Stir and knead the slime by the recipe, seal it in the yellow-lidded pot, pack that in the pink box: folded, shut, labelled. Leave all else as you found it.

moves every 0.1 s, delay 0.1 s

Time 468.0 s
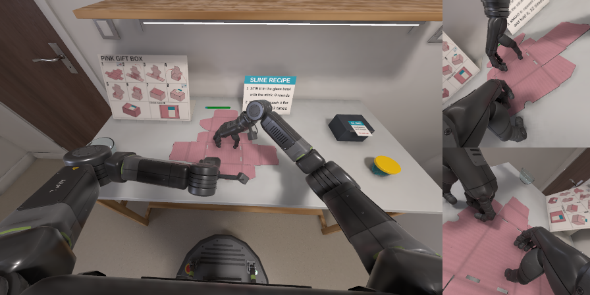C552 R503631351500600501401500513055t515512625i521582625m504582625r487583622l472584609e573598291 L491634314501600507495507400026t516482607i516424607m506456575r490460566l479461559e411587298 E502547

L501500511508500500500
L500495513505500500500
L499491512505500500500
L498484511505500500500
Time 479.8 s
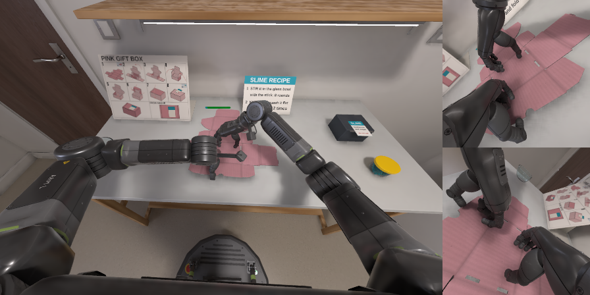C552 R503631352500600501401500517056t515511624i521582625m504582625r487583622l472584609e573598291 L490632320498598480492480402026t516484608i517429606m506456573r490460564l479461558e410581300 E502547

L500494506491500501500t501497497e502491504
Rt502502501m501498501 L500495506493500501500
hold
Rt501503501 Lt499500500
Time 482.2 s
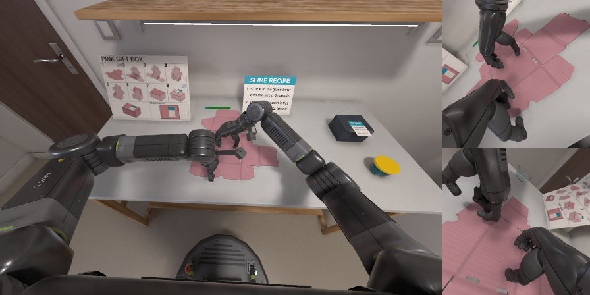C552 R503631352499600501402499517054t515513624i521582626m504581625r487583622l472584609e573598291 L489630315498597478490478403026t516482607i517424608m506456574r490460566l479461560e408580300 E502547

L500508500514500499500
Rt500495500 L500508501514500499500
L501507502516500498500
L501507502518500498500
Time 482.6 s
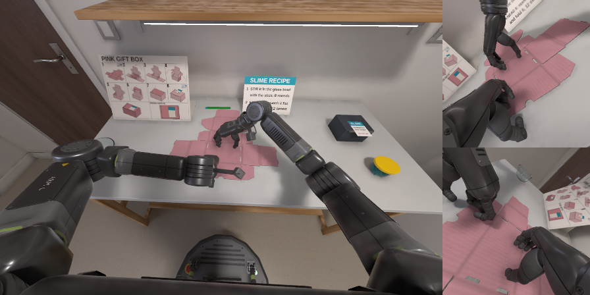C552 R503631352500600501402500517054t515513625i521582625m504581625r487583622l472584609e573598291 L489634315500600499490499400026t516482607i517424608m506456574r490460566l479461560e408584298 E502547

L501504502513500499500
L501501501506500500500
Rt501495500m500502500
Rt501494501
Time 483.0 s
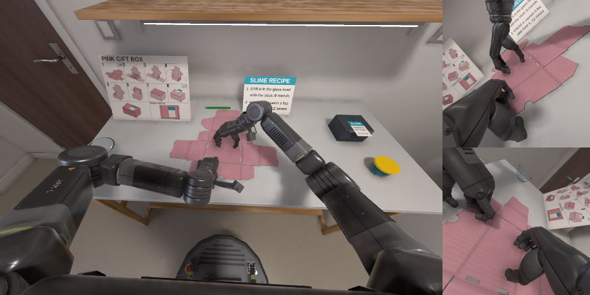C552 R503631352500600501402499517054t515512624i521582625m504581625r487583622l472584609e573598291 L489635317501599514490514401026t516482607i517424608m506456574r490460566l479461560e408586297 E502547

hold
hold
R503513498499500498500i501499500m500499500 L501502501497500500500e499496502
R503515498498501497500t501494500 L501504502494500500500
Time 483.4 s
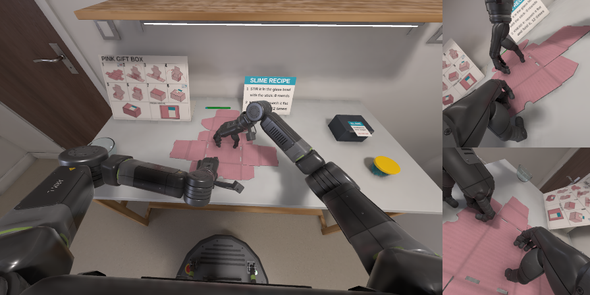C552 R503631352501600501402500517055t515512625i521581625m504583625r487583622l472584609e573598291 L489635317501599513490513401026t516482606i517424608m506456574r490460566l479461560e408585298 E502547

R503517498498501497500 L501504502495500500500
R504518498498501496500 L500503502
R504518498t500502500i500499501 L500502504
Rt501510499i500496500m500498500 L500502507
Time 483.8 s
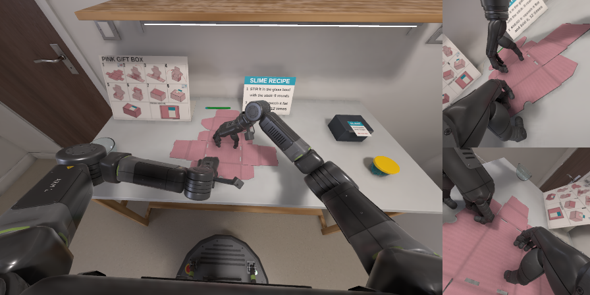C552 R502631353501600501402501519059t515508625i521580625m504582625r487583622l472584609e572598292 L489636318501600508490508401026t516482606i517424608m506456574r490460566l479461560e408585298 E502547

Rt501519498i499492500m500496500 L501502509
Rt501523497i499490500m500494500 L501502509
Rt501518498i500492500 L501502509
Rt500505499i500495500m500498500 L501502508
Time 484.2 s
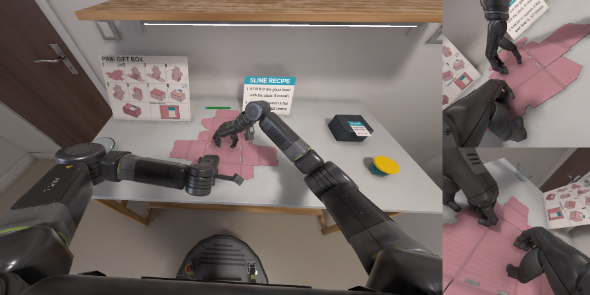C552 R502631353500600501402500519036t516528623i521578625m504579625r487583622l472584609e572598292 L490636320501600508490508401027t516482606i517424608m506456574r490460566l479461560e408584299 E502547

Rt499484502i501504501m500503501 L500502507
Ri501505501m500504501 L500502506499500500500
Rt499486501i501505501m500504501 L500498507494500501500
Rt499487501i501505501m500504501 L501494508489499502500
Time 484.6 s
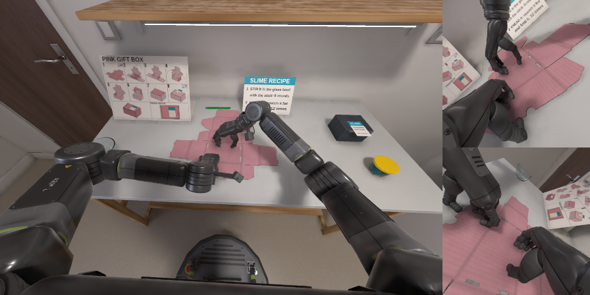C552 R503631353501600501402500519047t515519624i521580625m504581625r487583622l472584609e572598292 L490636321501600504490504401028t517484608i517425608m506456574r490460566l479461560e408583299 E502547

Rt499488500 L501491509486499502500t499497499
Rt500491500 L501491510484500501500t499496498e503485507
Rt500492500 L501492510484500501500t499495497
Rt500500501i501504502m499503502 L501493510486500501500
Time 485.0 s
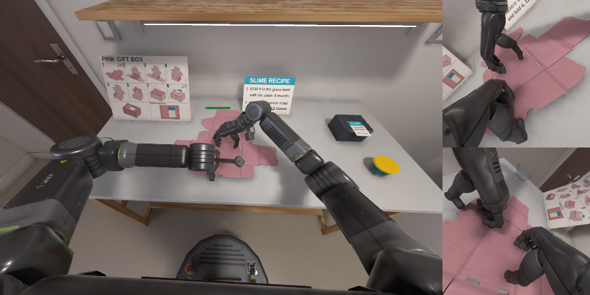C552 R503631353500600501402500519060t515507624i521582625m504582625r487583622l472584609e572598292 L490633322498598482490482402030t516485609i517424608m506456574r490460566l479461560e409578302 E502547

Rt500504501m499502502 L501494510487500501500t499494496
Rt500505500 L501495510486500501500t499493496
L501495512484499502500t500493495
Rt500503500 L501494514482499502500t500493495
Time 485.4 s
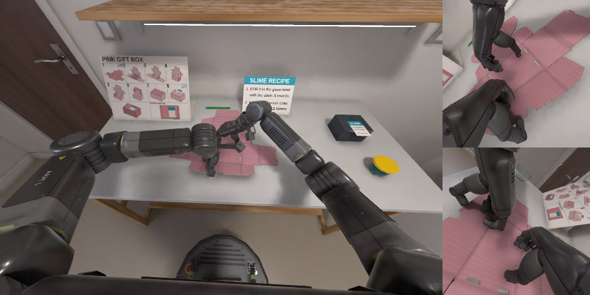C552 R503631353500600501402500519056t515511624i520582626m504583626r487583622l472584609e573598292 L490631322496593462490462408029t516484608i517425608m506456574r490460566l479461560e411577304 E502547

Rt500501500 L501493515483499502500
Rm499501501 L501495508485500501500t500501501
L500497504491500500500t500504502
hold
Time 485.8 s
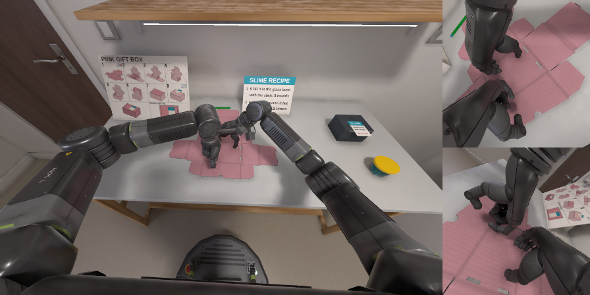C552 R503631353500600501402499519056t515512625i521582626m504583626r487583622l472584609e572598291 L490628325495583445492445417023t516479605i517424608m506456574r490460566l479461560e415575305 E502547

Ri502503500 Lt500503501
L500500502
hold
Rm499501501
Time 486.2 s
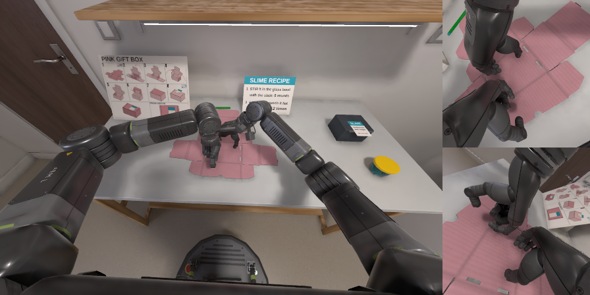C552 R503631353500600501402500519056t515511624i521582625m504582625r487583622l472584609e572598291 L490628325495583445492444417026t516482606i517424608m506456574r490460566l479461560e416575305 E502547

Ri502504500
Rt500501500
Rm499500501 L499500501
L499501502
hold
Rt500502500
hold
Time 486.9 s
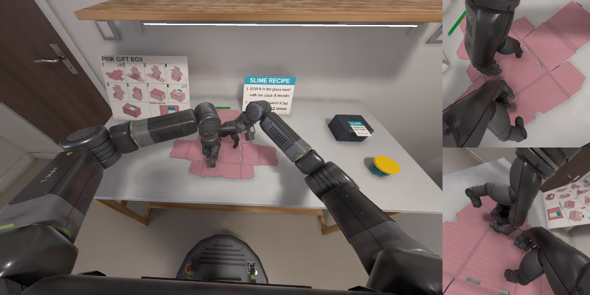C552 R503631353500600501402500519056t515511624i521582625m504582625r487583622l472584609e572598291 L490628326495583445492444417026t516482606i517424608m506456574r490460566l479461560e415575305 E502547

hold
R503518499498500497500m498500501 L499499489512500500500
L497499479524500499500
R502518499499500497500 L497500474530500497500
R502518499t499502500 L498503478531500497500e486506492
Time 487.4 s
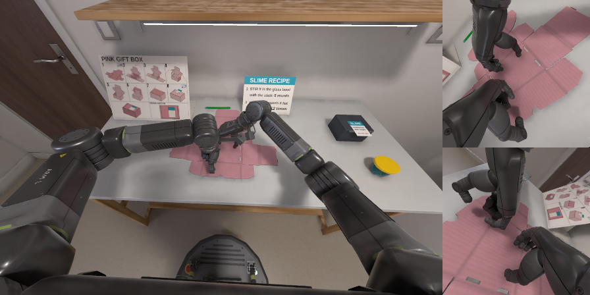C552 R503631353500600501402500518056t516511624i521582625m504582625r487583622l472584609e572598292 L489629320497595470491470405026t516482606i517424608m506456574r490460566l479461560e409576303 E502547

Ri501504501 L499508487530500497500e494510494
L500512496528501497500e498515494
Rt498503500m500500502 L500513500518501498500e500514495
L500510502
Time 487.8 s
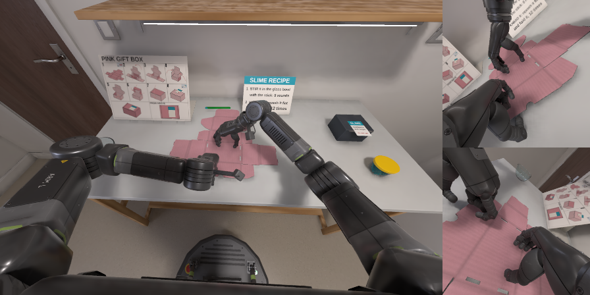C552 R503631353500600501402500518056t516511624i522582625m503582625r487583622l472584609e572598292 L489633317501600507490507401026t516482606i517424608m506456574r490460566l479461560e408581300 E502547

L500509503
L500509503
L500506502
Rt497504500i500504501 L500503503
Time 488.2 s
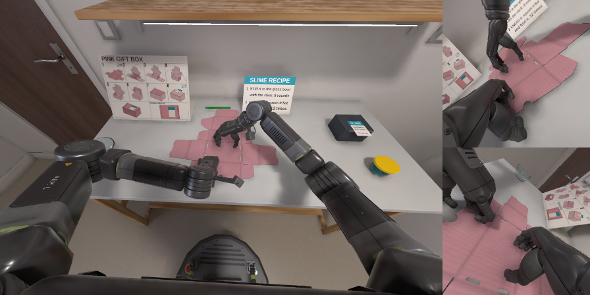C552 R503631353500600501402499519056t516511624i522582626m503582625r487583622l472584609e572598292 L489636318500600508490508401026t516482606i517425607m506456574r490460566l479461560e408582299 E502547

L500502506
Rm500501501 L501501510t501500500i499499500
Rm501501501 L501501512
L500501511
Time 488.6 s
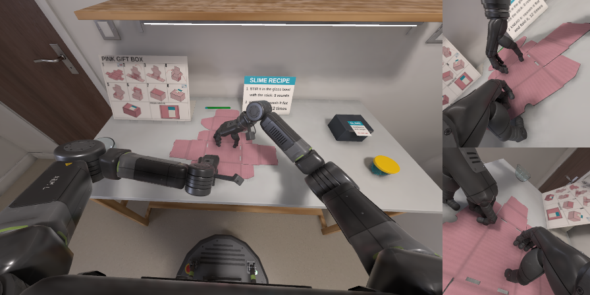C552 R503631353499600501402499519055t515512624i522581626m503582626r487583622l472584609e572598292 L490636320500600508490508401026t517482606i516425607m506456574r490460566l479461560e408582300 E502547

Ri500504500 L500501508
L499501506499499500500
Ri499504500m501501500 L500497507495499501500t500498500
Ri499504500 L500493508489499501500
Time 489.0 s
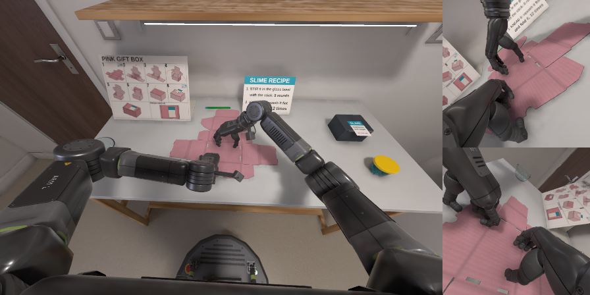C552 R503631353500600501402499519055t515512624i522582626m504582626r487583622l472584609e572598292 L490635321500600504490504401028t518484607i516424607m506456574r490460566l479461560e408581300 E502547

L500490509485500501500e501484506
Ri499504500 L500491510483500502500t499496498
L501492510484500502500
L501494510486499501500t498494497
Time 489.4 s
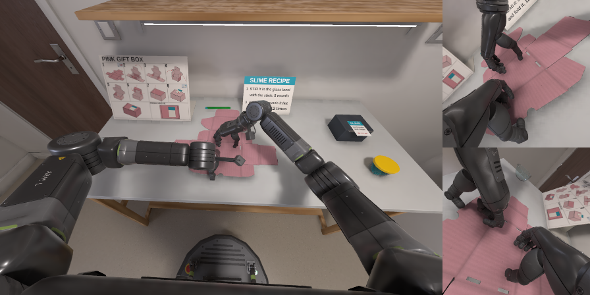C552 R503631353500600501402500519055t515512624i521582625m504583625r487583622l472584609e572598292 L490632322497598482490482402029t517485608i516424607m506456574r490460566l479461560e409576303 E502547

Rm501500501 L501495510487499501500
Rt499502500 L500496510487500501500
Ri500503500 L500496509492500500500t499493496
Rm501499501
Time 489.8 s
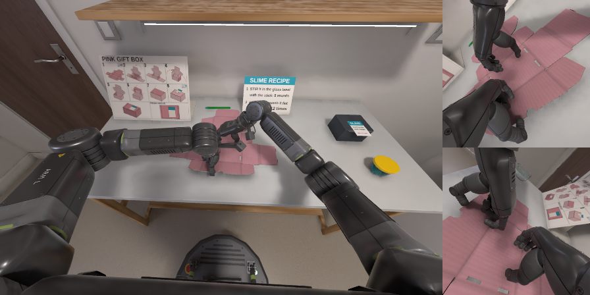C552 R503631354500600501402500519055t514513624i520582625m504583625r487583622l472584609e572598292 L490631323496594467491466406029t517484608i516424607m506456574r490460566l479461560e410575304 E502547

R502518498498499497500t499501500 Lt499493495
hold
L501499507
L501499508499499500500t500494494
L500498510494500501500
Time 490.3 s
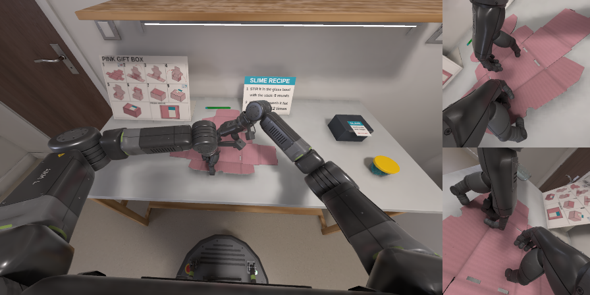C552 R503631354500600501402500519055t515512624i520582625m504582625r487583622l472584609e572598292 L490631323496594466490466407027t516483608i516424607m506456574r490460566l479461560e411575304 E502547

Ri501502501 L500497512489500501500t500494494
L500497508486501502500t499501500
Rt500501501 L501497505487501501500t499505503
L501497504488500501500t499506503
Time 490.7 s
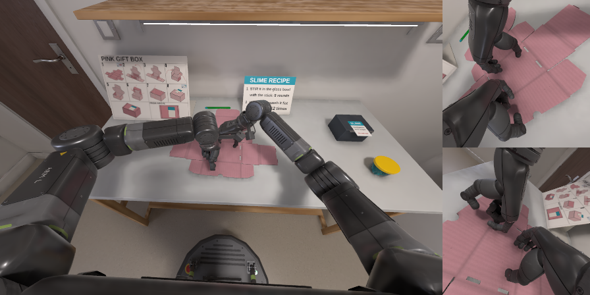C552 R503631353500600501402500518055t515512624i521582625m505582625r487583622l472584609e572598291 L489629325494588452491452413021t517476604i516424607m506456574r490460566l479461560e414574304 E502547

L500498504489500501500t500504502
L500498503493500501500
hold
hold
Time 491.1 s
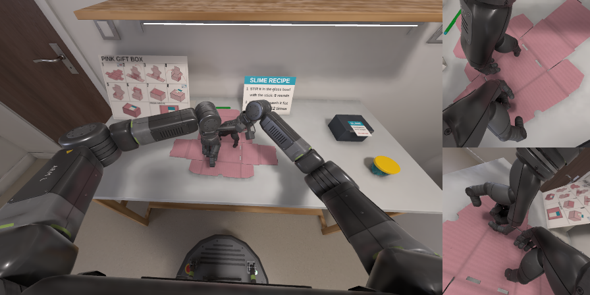C552 R503631353500600501402500518055t515512625i521582626m505582625r487583622l472584609e572598292 L490628326494581442491442419026t516481606i516424607m506456574r490460566l479461560e416574306 E502547

Rt500500499i501502500
L500500499501500500500
L499499493511500499500e489496497
Rm500500501 L498498485521500498500e480496494
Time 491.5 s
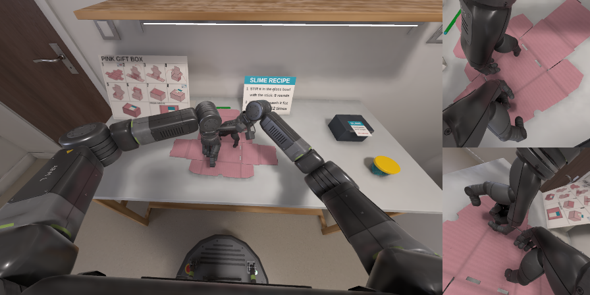C552 R503631353500600501402500518055t515512624i521582625m505582625r487583622l472584609e572598291 L490628324494584446491446416026t516482606i516424607m506456574r490460566l479461560e415573305 E502547

Ri501502501m499500501 L497497480527500497500e479498492
L497498480527499497500
L499501484528500497500
Rt500501501i502502501 L500505489527500497500
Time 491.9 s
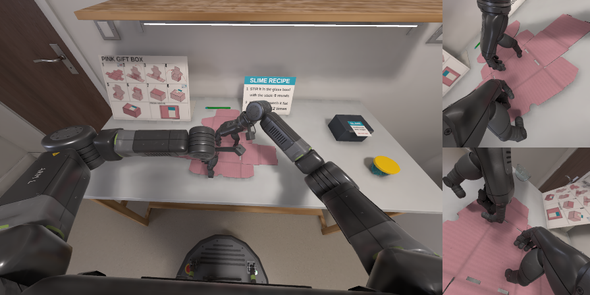C552 R503631353499600501402499518055t514512624i520582625m504582625r487583622l472584609e572598291 L489628318498599483490483402026t516482606i516424607m506456574r490460566l479461560e408574302 E502547

L500508495527500497500
Rt501500501 L500510499525500497500
L500513501516500498500e502513496
L500514502507500499500e502507498
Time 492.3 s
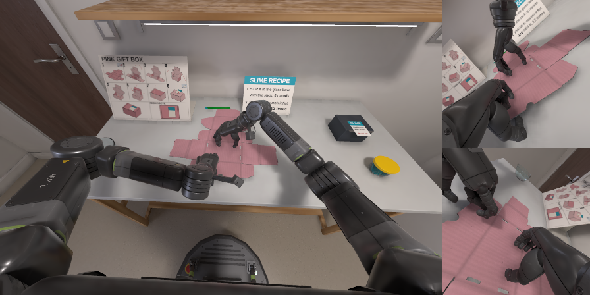C552 R503631354500600501402500518055t514512625i520582626m504582625r487583622l472584609e572598292 L489632318502599516490516402026t516482606i516424607m506456574r490460566l479461560e408581300 E502547

L500509503e501503499
L500504502
Ri503502500 L501500505
L501500509
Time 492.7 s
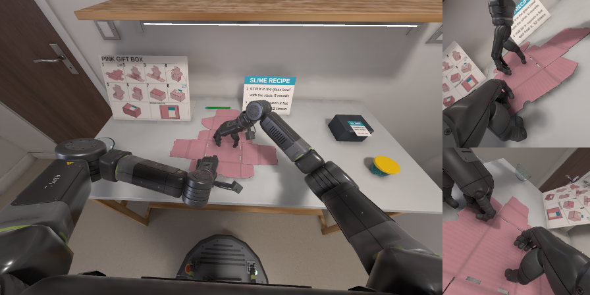C552 R503631353500600501402500518055t515512625i521582626m504582625r487583622l472584609e572598292 L489635318502598518490518402026t516482606i516424607m506456574r490460566l479461560e408581300 E502547

Rm499501500 L501500511
Rt501500500 L501500510
hold
L500499504
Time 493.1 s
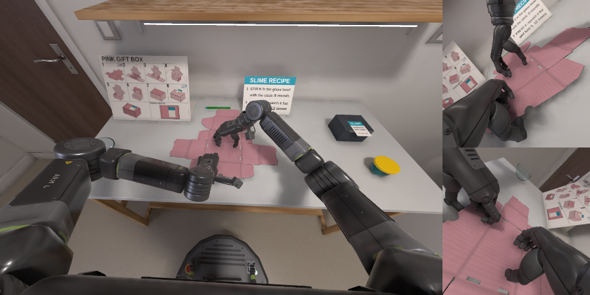C552 R503631354500600501402500518055t515512624i522583625m504582625r487583622l472584609e572598292 L489635322502598517490517402027t516482607i516424607m506456574r490460566l479461560e408581300 E502547

Rt502499500i501501501 L500496504
R502518497m500501501 L500491505
L501487507
Ri501500500m500501501 L501484509
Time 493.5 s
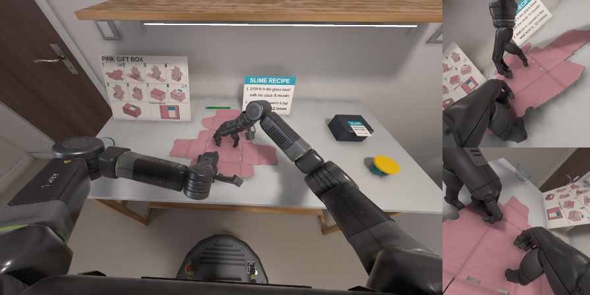C552 R503631354500600501402500518055t514512624i522582625m504582625r487583622l472584609e572598292 L489632323502598517490517402028t516483607i516424607m506456574r490460566l479461560e408580301 E502547

Ri501500501 L501484510t500498499
L501484512t500497499e500487504
L501485514
Ri500501501 L501486516t499496499
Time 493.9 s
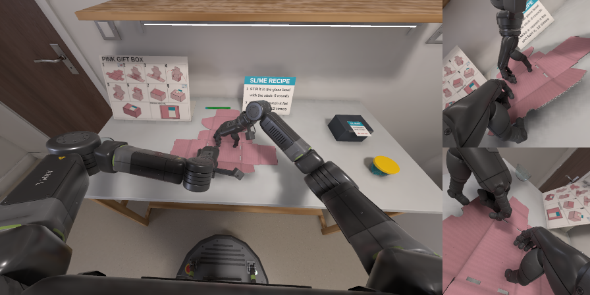C552 R503631354500600501402499518055t514511624i522582626m504581625r487583622l472584609e572598292 L490626325502598517490517402028t516484607i516424607m506456574r490460566l479461560e408577302 E502547

Rt503500501 L501487517503499500500
L500488518507499500500t500495499
Ri501500500 L499491519508500499500
L496494519508500499500
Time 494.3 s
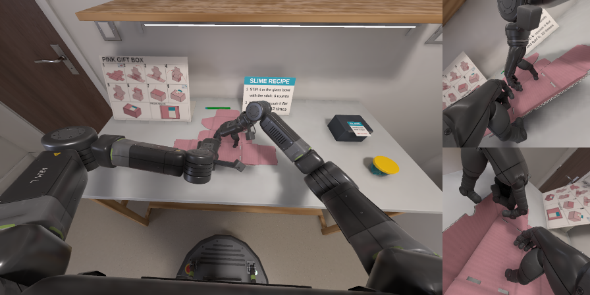C552 R503631354500600501402500518055t514512625i521582626m504582626r487583622l472584609e572598292 L490620331503597524490524404027t516482606i516424607m506456574r490460566l479461560e407573303 E502547

L492499518508499499500t500496499
Rm501502501 L491502516508499500500
L493502510506500500500t499497499
Rt503500500
